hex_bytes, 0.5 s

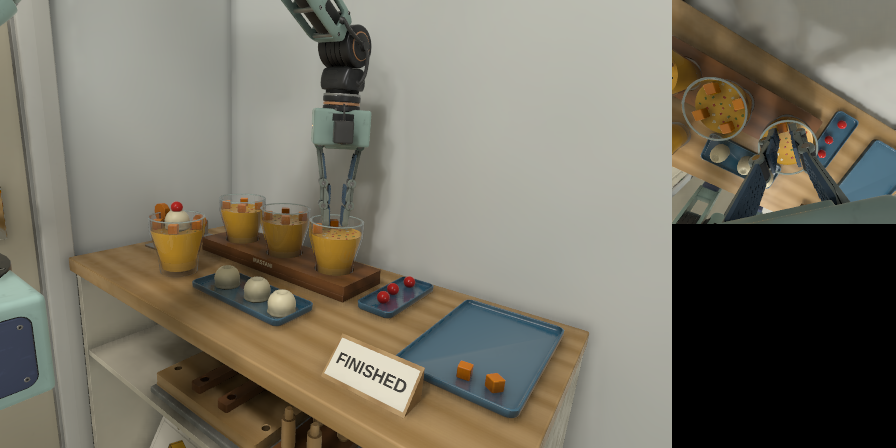R 8 174 754, 0 100 1, 99 0 12, 20. Base. Camera 298, 1 25 97, 100 -6 0

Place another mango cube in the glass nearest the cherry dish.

7E18126BB8047FC7F1CFC800800800
